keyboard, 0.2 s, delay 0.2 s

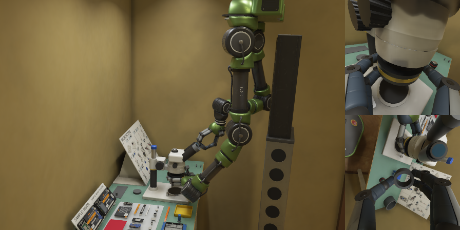R 178 564 1661, -61 79 -8, -73 -60 -31, 32, tips 0 -23 144, 12 26 146, -12 25 146. L 43 708 1574, -53 16 83, 83 -10 55, 71, tips 0 46 145, 12 -53 147, -12 -32 145. Base. Camera 1591, 1 23 97, 100 -3 0

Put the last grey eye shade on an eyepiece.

R> a10 r16 s28 k5 e11 j3 x15 L> x14 middle 0 -1 1
